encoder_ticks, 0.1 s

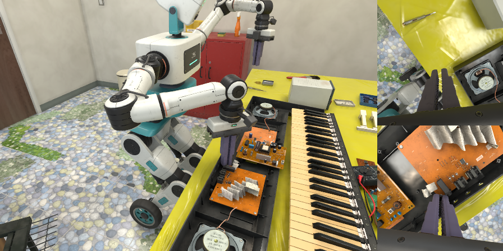R joints 75 74 -67 111 -91 98 85, 405 -375 37, 0 1 -100, -76 -65 -1, 6. L joints -26 134 44 105 129 -88 106, 400 270 207, 0 0 -100, 91 -42 0, 8. Torso joints 194. Base. Camera 506 -974 516, -32 81 -50, 93 36 0
2900,2890,1281,3307,1015,3169,3017,6,1747,3575,2550,3243,3521,1047,3252,8,194,0,0,2048

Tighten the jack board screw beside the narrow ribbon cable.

2893,2883,1290,3305,1010,3172,3315,6,1748,3575,2550,3244,3521,1047,3252,9,194,0,0,2048
